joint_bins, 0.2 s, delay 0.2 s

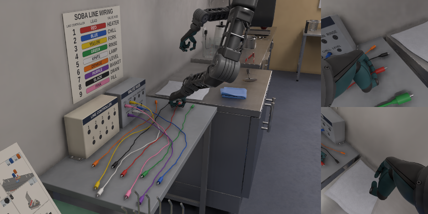R joints -9 68 -21 142 32 -75 57, 335 -258 264, -21 1 -98, 98 0 -21, 4, tips 17 33 106, 18 61 108, 6 43 74, -10 40 66. L joints 10 31 -70 93 -15 -40 85, 349 32 6, -4 -29 -96, -99 11 0, 0, tips 18 -37 105, 19 -54 107, 6 -44 70, -10 -40 62. Torso joints 629. Base. Camera 83 1600 672, 21 -90 -39, -97 -23 0

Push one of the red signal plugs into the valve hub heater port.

128 128 128 128 128 128 128 12 128 128 128 128 128 128 128 128 128 128 128 128 128 128 128 128 128 128 128 0 128 128 128 128 128 128 128 128 127 128 128 127 128 128 128 128
